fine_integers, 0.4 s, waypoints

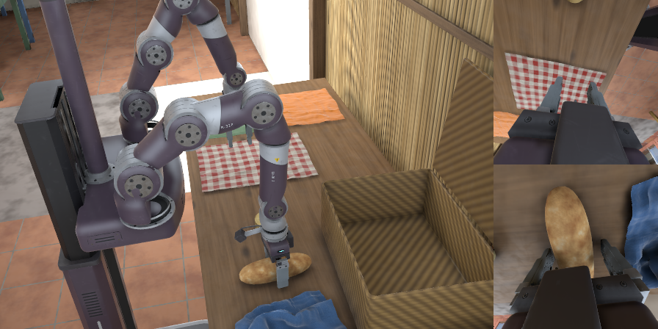R 360 -190 21, 0 0 -100, 9 -100 0, 92. L 342 205 201, -1 0 -100, -100 0 1, 49. Base. Camera 177 -1174 1011, 11 83 -54, 98 -18 -8
35973,-19033,2122,31383,1368,-66,9241,34164,20511,20107,22238,-22135,-102,4947,0,0,0

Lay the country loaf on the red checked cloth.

35857,-18964,1940,31380,1367,-33,9241,34103,20520,20097,22237,-22134,-111,4947,24,-24,0
